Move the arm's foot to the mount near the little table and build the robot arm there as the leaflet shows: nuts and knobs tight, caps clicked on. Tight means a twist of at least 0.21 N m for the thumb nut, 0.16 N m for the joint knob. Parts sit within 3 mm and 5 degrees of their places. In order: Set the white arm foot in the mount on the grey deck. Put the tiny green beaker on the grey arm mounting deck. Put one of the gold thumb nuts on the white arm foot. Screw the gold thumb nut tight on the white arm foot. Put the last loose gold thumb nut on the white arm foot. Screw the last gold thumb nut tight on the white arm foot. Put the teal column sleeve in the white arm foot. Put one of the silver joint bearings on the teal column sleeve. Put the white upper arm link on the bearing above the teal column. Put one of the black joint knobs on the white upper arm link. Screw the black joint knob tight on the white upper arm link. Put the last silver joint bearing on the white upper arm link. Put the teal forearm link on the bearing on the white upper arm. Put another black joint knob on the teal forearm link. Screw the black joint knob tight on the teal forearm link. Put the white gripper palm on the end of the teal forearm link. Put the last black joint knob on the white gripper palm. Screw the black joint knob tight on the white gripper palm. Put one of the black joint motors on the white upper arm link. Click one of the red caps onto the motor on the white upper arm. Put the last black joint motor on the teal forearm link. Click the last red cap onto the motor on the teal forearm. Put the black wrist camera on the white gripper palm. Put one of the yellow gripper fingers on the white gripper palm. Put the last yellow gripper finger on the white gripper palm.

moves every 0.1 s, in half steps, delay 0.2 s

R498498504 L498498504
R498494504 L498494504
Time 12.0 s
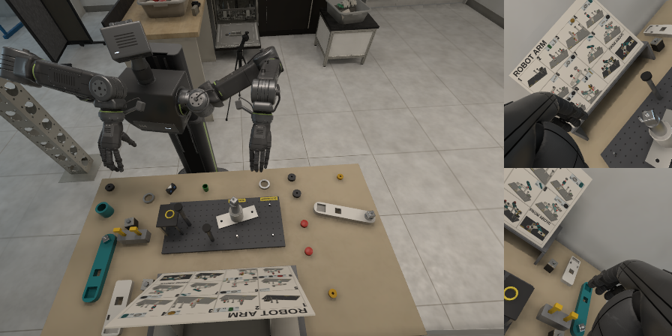C555 R399639360500600500485500401081t513490603i518589604m503589605r489590602l476588586e329591406 L500647364500600500515500599081t513510603i518411604m503410605r489410602l476412586e512622458

R498482504e503484499 L499482502e501484498
R498466504e501466498 L499464502e501466498
R498448504e503450499 L496446503e501450498
R496434503e502444501 L496434503e499444497
R497436501e502444501 L496436503e499444497
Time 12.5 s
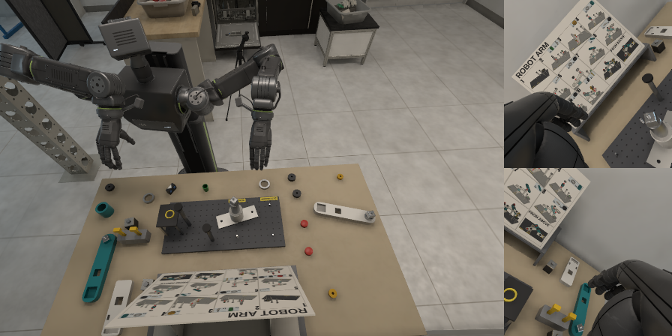C555 R399636360500600500485500401081t513490603i518589604m503589605r489590602l476588586e329589407 L500643364500600500515500599081t513510603i518411604m503410605r489410602l476412586e512620458

R499440502e502446501 L498440504e501446498
R499446502e503448499 L499446502e500448500
R498446504e501448498 L499446502e501450498
R498446504e501448498 L498446504e500448500
R498452504e501448498 L498452504e502450501
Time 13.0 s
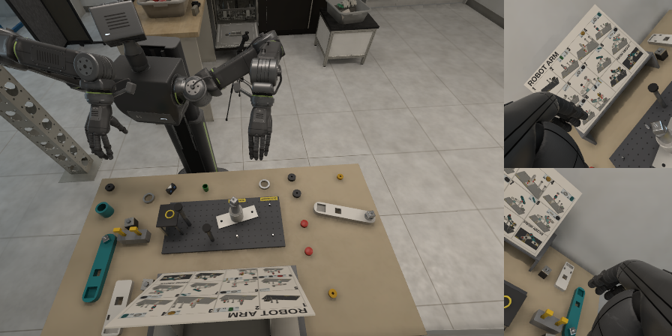C555 R399623360500600500485500401081t513490603i518589604m503589605r489590602l476588586e329577407 L500631364500600500515500599081t513510603i518411604m503410605r489410602l476412586e512608457

R498468504e502456496 L498466504e501458503
hold
hold
hold
hold
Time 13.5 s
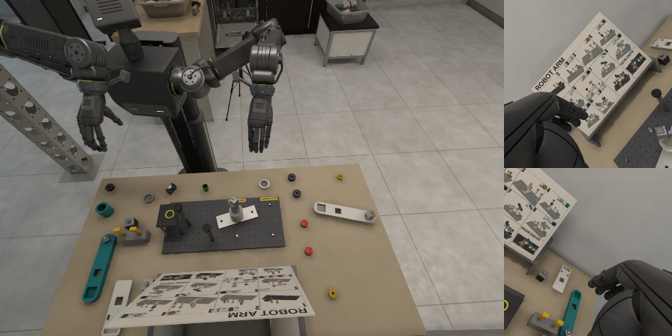C555 R399616360500600500485500401081t513490603i518589604m503589605r489590602l476588586e329567406 L500624364500600500515500599081t513510603i518411604m503410605r489410602l476412586e512598458

R498498504501500498500
R501502507506500494500
R506510514515502481500
R515518526527502467500e474518486
R525522538541506449500e459526483
R533518549554510433500e446536478
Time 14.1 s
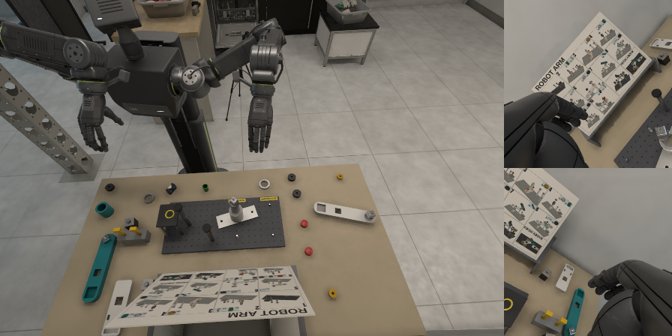C555 R399617361504600503485504401081t513490603i518589604m503589605r489590602l476588586e328568406 L500624364500600500515500599081t513510603i518411604m503410605r489410602l476412586e512598458

R540504557568516418500e433550473
R542482561580524404500e420564471
R539452555596534392500e410578473
R524418535609544384500e401592477
R500388504622556377500e394606487
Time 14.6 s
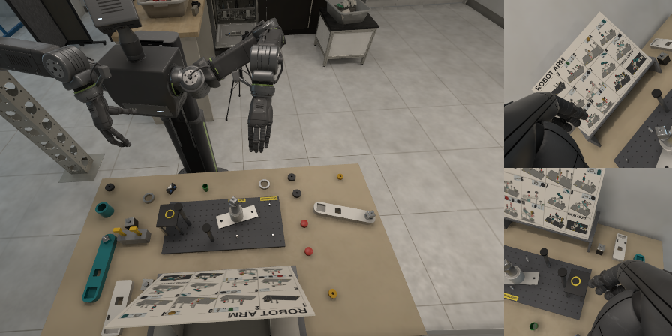C555 R408619372550578538490549413081t513490603i518589604m503590605r489590602l476588586e316576401 L500624364500600500515500599081t513510603i518411604m503410605r489410602l476412586e512598458

R464370461636568373500e389616500
R418372411649576373500e390624514
R368396364661582377500e394628530
R320446327671588383500e399632546
R279516310680590387500e404626565
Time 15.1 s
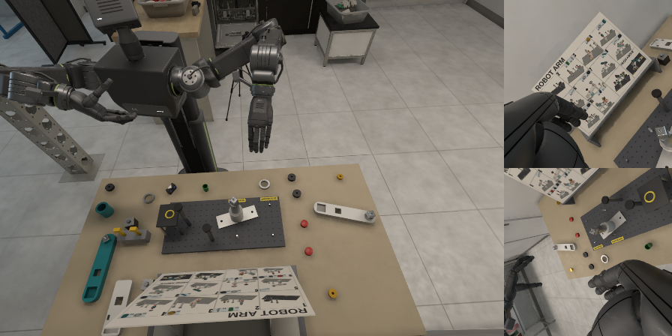C555 R409593370592471528535592480081t513490603i518589604m503590605r489590602l476588586e295597399 L500624364500600500515500599081t513510603i518411604m503410605r489410602l476412586e512598458

R251594320684588392500
R237660356686588397500
R202666405679592394500e424576625
R171634468666598384500e432544650 L498498504
R168600536650600380500e443516667
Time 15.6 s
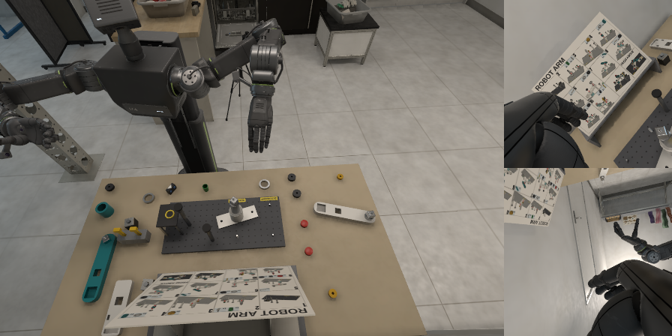C555 R364597330531457415595524522081t513490603i518589604m503590605r489590602l476588586e275621413 L500623364500600500515500599081t513510603i518411604m503410605r489410602l476412586e512598458

R203586598634598381500e459500666
R257582642619592391500e477492658
R314576666608584403500
R368566672595574419500
R409554662583564438500
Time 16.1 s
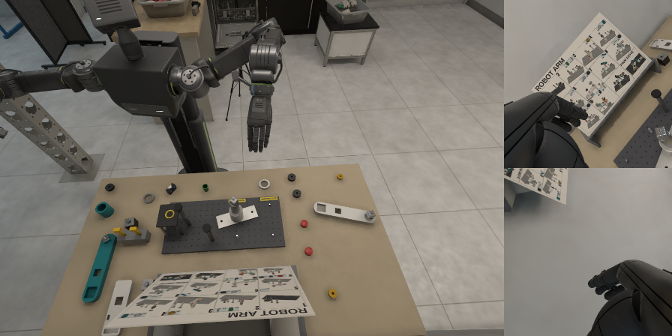C555 R298625335476562426572460443081t513490603i518589604m503590605r489590602l476588586e263626446 L499623364500600500515500599081t513510603i518411604m503410605r489410602l476412586e512598458

R440542647573552453500e512484579
R460530626560542464500e512480558
R475520602548532473500e510482549
R485510576534522482500
R493504548524514490500
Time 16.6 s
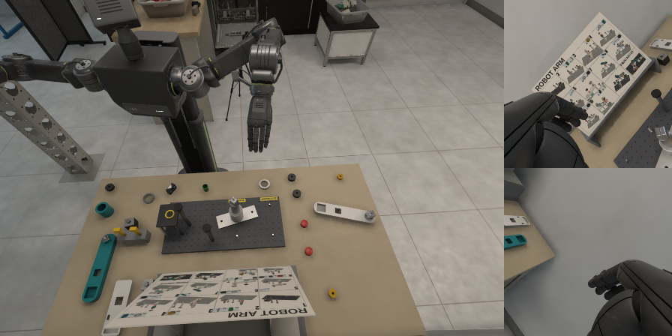C555 R278638369493598483522485404081t513490603i518589604m503590605r489590602l476588586e264623467 L500623364500600500515500599081t513510603i518411604m503410605r489410602l476412586e512598458

hold
hold
hold
hold
hold
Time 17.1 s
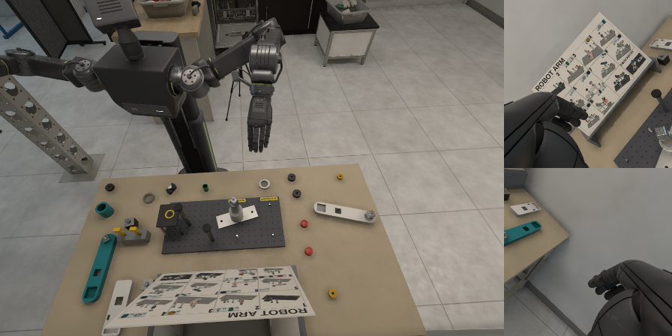C555 R276639379500600500511500401081t513490603i518589604m503590605r489590602l476588586e265621471 L500623364500600500515500599081t513510603i518411604m503410605r489410602l476412586e512598458

hold
R501498503
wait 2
L500500500
L493510492500504500500
L480530474500512500500e519526465
L458554451502524501500e533552434
L435570431502532501500e539574401
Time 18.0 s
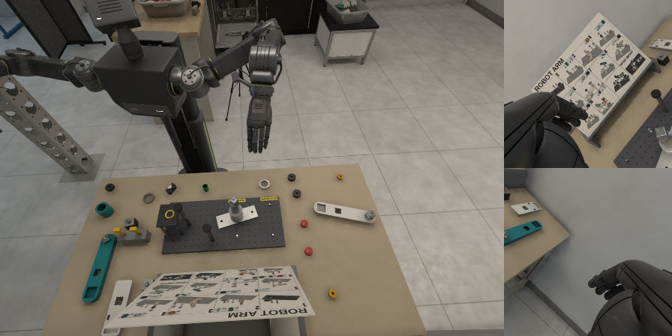C555 R276639380500600500511500401081t513490603i518589604m503590605r489590602l476588586e265621471 L499624363500600500516500599081t513510603i518411604m503410605r489410602l476412586e512598457

R502500501 L420574424500536500500e534582389
L421562435497532501500e522570403
L441540457497522501500e511548433
L466520482
hold
